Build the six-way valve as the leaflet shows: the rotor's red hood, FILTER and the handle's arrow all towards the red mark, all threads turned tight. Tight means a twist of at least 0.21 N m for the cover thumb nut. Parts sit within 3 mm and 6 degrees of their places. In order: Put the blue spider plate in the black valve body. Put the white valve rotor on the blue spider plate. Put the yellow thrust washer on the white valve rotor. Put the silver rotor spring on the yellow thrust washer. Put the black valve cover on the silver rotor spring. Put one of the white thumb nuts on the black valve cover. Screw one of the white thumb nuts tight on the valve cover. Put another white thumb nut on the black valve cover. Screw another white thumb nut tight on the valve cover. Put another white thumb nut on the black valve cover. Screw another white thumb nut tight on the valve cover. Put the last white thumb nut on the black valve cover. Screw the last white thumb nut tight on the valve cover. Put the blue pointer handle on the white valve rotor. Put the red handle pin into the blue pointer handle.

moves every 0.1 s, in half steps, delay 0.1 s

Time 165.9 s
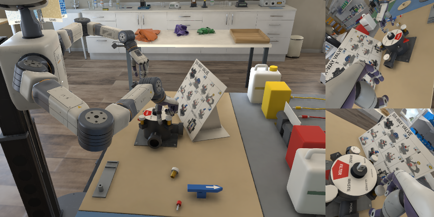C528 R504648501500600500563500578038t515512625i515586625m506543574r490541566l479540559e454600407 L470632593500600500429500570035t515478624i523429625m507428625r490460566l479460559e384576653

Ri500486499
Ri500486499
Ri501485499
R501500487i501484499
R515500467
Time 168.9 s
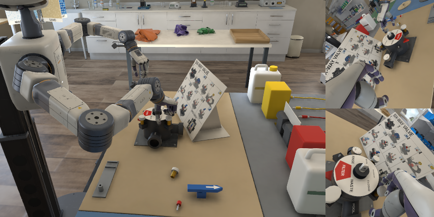C528 R505648499500600500563500578040t515512625i517590625m506543574r490541566l479540559e453601406 L470632593500600500429500570035t515478624i523429625m507428625r490460566l479460559e384576653

R514500453i498489500
R489502475i499492500
R466500506i500498500
R454500531i501501500
R455500548i501502500
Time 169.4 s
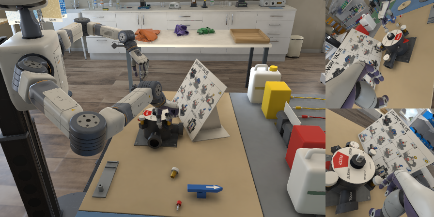C528 R503648494501600499565500576033t515512625i514576625m506543574r490541566l479540559e450600402 L470632593500600500429500570035t515478624i523429625m507428625r490460566l479460559e384576653

R459502562i502506500e523506528
R484504555i501514501
R513502529i500507500
R534502494i500501500
R545500466
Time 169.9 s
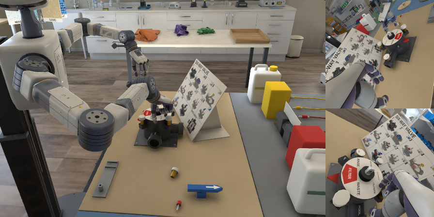C528 R501649503500600499564500577036t515512625i516583625m506543574r490541566l479540559e454601407 L470632594500600500429500570035t515478624i523429625m507428625r490460566l479460559e384576653

R544498449i500498500
R535500444i498495500
R513502454i498489500
R489502475i499492500
R466498506i500499500
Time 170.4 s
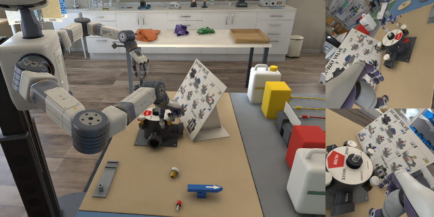C528 R506649492500600500564500577035t515512625i515580625m506543574r490541566l479540559e451599402 L470632593500600500429500570035t515478624i523429625m507428625r490460566l479460559e384576653

R454498531
R455500548i501502500
R458502563i502506501
R484504555i501514502
R513504529i500508500
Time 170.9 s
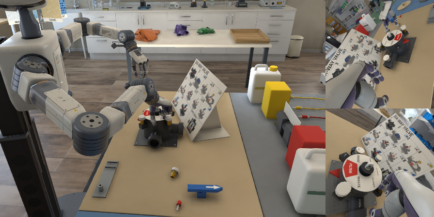C528 R497648502501600500564500577035t515512625i515581626m506543574r490541566l479540559e453602406 L469632593500600500429500570035t515478624i523429625m507428625r490460566l479460559e384576653

R536500494i500501500
R544500468i500498500
R543498451
R534500446e483484474
R514502453i498490500
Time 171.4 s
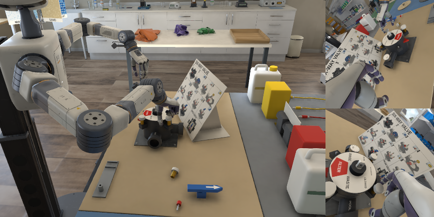C528 R507648496500600500563500577038t515512625i516586626m506543574r490541566l479540559e452600404 L470632593500600500429500570035t515478624i523429625m507428625r490460566l479460559e384576653

R487502474i499492499
R465500505i500498500
R454500531i500501500
R455500548
R458502563i502506500
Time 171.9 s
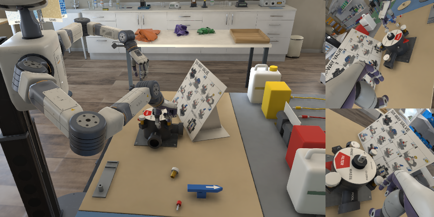C528 R500648495501600500565500576030t515512625i514570625m506543574r490541566l479540559e450600402 L470632592500600500429500570035t515478624i523429625m507428625r490460566l479460559e385576653

R483502557i501513501
R513502529i500509500
R536502494i500501500
R541500473
R527500479
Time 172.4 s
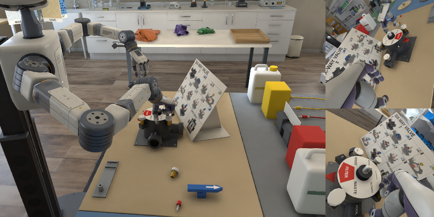C528 R502649502500600500563500577037t515512625i517585625m506543574r490541566l479540559e454601407 L470632593500600500429500570035t515478624i523429625m507428625r490460566l479460559e384576653

Ri498496500
R503500495i498492500
Ri498491500
Ri499491500
Ri499489500
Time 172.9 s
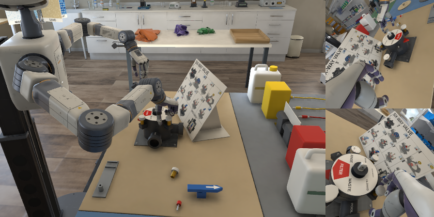C528 R504649501500600500563500578039t515512625i515587625m506543574r490541566l479540559e454601407 L470632593500600500429500570035t515478624i523429625m507428625r490460566l479460559e384576653

Ri499488500
Ri499487500
Ri500486499
Ri500486499
Ri500485499
Ri500485499
Ri501484499
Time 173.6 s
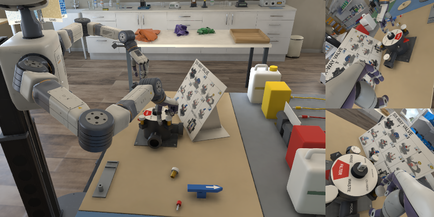C528 R504649501500600500563500578037t515512625i515585625m506543574r490541566l479540559e454601407 L470632593500600500429500570035t515478624i523429625m507428625r490460566l479460559e384576653

hold
Ri501483498
Ri501482498
hold
R504500481i501482498
R517500459i501481498
R519500444
R502500450i501480498
R480500479i500493499
